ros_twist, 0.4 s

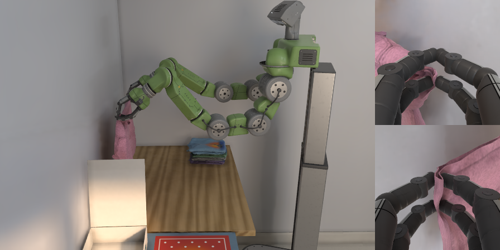R 790 124 455, 75 23 -62, -59 -18 -79, 0, tips 20 -7 148, 18 8 148, -18 8 148, -18 -7 148. L 695 426 466, 75 23 -62, 59 18 78, 0, tips 19 3 147, 18 -6 148, -18 -11 145, -18 4 146. Base. Camera 13 1681 910, 28 -90 -33, -96 -29 -1

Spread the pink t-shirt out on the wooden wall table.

right_twist: {linear: {x: -0.010, y: -0.003, z: -0.010}, angular: {x: 0.01, y: 0.02, z: 0.00}}
right_gripper: {position: 0.000}
right_thumb: {thumb_x: 0.000, thumb_y: 0.000, thumb_z: 0.000}
right_index: {index_x: 0.000, index_y: 0.000, index_z: 0.000}
right_middle: {middle_x: 0.000, middle_y: 0.000, middle_z: 0.000}
right_ring: {ring_x: 0.000, ring_y: 0.000, ring_z: 0.000}
left_twist: {linear: {x: -0.010, y: 0.000, z: -0.011}, angular: {x: 0.00, y: 0.00, z: 0.00}}
left_gripper: {position: 0.000}
left_thumb: {thumb_x: 0.000, thumb_y: 0.000, thumb_z: 0.000}
left_index: {index_x: 0.000, index_y: 0.000, index_z: 0.000}
left_middle: {middle_x: 0.000, middle_y: 0.000, middle_z: 0.000}
left_ring: {ring_x: 0.000, ring_y: 0.000, ring_z: 0.000}
cmd_vel: {linear: {x: 0.000, y: 0.000}, angular: {z: 0.000}}
